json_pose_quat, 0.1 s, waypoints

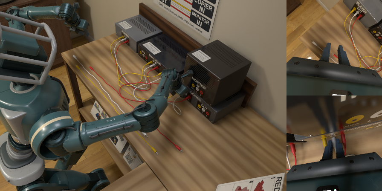R 677 -178 45, 49 0 -87, 1 -100 0, 11. L 414 354 205, 42 28 -86, 57 -82 0, 23. Base. Camera 2 -793 993, 39 55 -73, 83 -56 2
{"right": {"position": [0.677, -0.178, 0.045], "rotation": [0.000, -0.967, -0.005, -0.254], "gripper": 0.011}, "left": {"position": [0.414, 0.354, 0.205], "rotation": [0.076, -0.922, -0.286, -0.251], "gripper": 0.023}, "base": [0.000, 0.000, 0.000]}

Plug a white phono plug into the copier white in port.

{"right": {"position": [0.688, -0.179, 0.046], "rotation": [0.005, -0.967, -0.002, -0.257], "gripper": 0.000}, "left": {"position": [0.415, 0.354, 0.204], "rotation": [0.077, -0.922, -0.286, -0.250]}, "base": [0.000, -0.001, 0.000]}
